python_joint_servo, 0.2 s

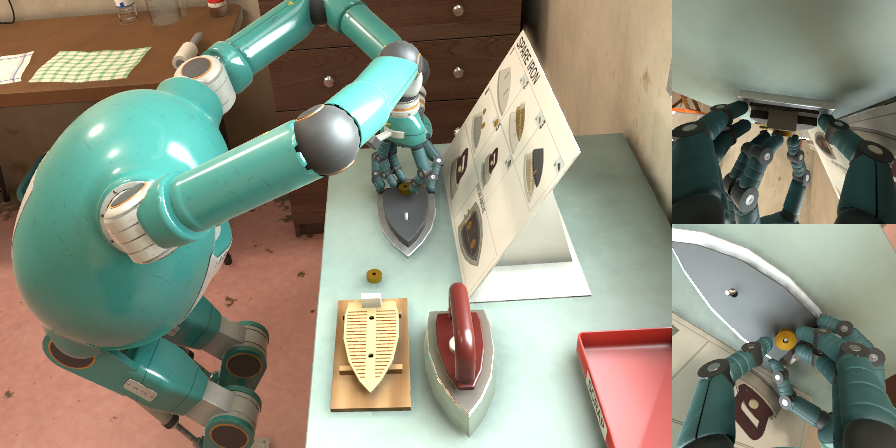R joints 146 42 -94 90 -63 83 120, 492 16 50, 0 0 -100, -70 71 0, 24, tips 0 -21 145, 12 21 146, -12 20 146. L joints 127 77 -97 108 -29 43 27, 492 47 23, -9 -79 -61, 99 -4 -9, 76, tips 0 47 146, 12 -47 147, -12 -46 146. Torso joints 321. Base. Camera 491 -1167 830, -9 80 -59, 99 4 -9
right.servo_j([2.548, 0.738, -1.639, 1.568, -1.096, 1.445, 2.090])
right.gripper.move(0.024)
right.move_thumb(0.000, -0.021, 0.145)
right.move_index(0.012, 0.021, 0.146)
right.move_middle(-0.012, 0.020, 0.146)
left.servo_j([2.215, 1.342, -1.694, 1.878, -0.504, 0.753, 0.479])
left.gripper.move(0.076)
left.move_thumb(0.000, 0.047, 0.146)
left.move_index(0.012, -0.047, 0.147)
left.move_middle(-0.012, -0.046, 0.146)
torso.move(0.321)
base.move(0.000, 0.000, 0.000)

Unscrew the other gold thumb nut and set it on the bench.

right.servo_j([2.587, 0.733, -1.702, 1.571, -1.059, 1.402, 2.560])
right.gripper.move(0.025)
left.servo_j([2.206, 1.338, -1.700, 1.878, -0.511, 0.749, 0.473])
left.gripper.move(0.061)
left.move_thumb(0.000, 0.023, 0.143)
left.move_index(0.012, -0.006, 0.138)
